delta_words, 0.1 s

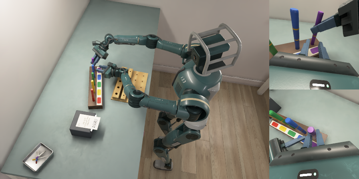R -217 1099 1054, -53 71 -47, -67 0 74, 15. L -173 1129 1034, -85 29 45, 47 0 88, 30. Base. Camera 1219, 6 80 60, 100 -7 0

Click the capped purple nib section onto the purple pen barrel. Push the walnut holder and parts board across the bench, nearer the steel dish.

R up 5 tipaway 0 close 15 L up 1 B500500500
